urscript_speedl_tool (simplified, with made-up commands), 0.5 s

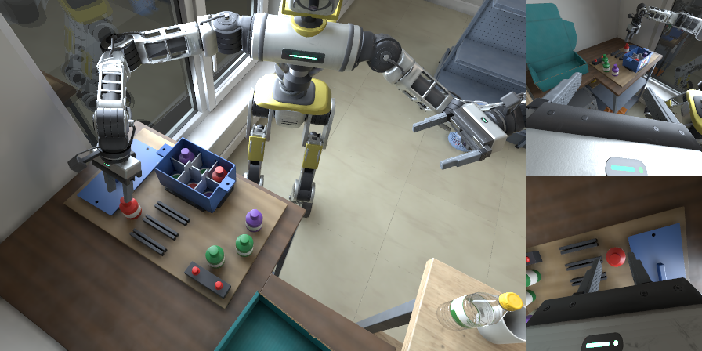R -330 706 382, -17 94 -29, -86 0 51, 46. L 400 517 419, -93 32 -20, -15 17 97, 110. Base. Camera 837, 4 85 53, 100 -5 0

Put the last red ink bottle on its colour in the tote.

right: speedl(in_tool([-0.009, -0.001, 0.029, 0.00, 0.00, 0.00]), a=5)
right: rq_move(147)
left: speedl(in_tool([0.000, 0.000, 0.000, 0.00, 0.00, 0.00]), a=5)
left: rq_move(0)
set_base([0.000, 0.000, 0.000])
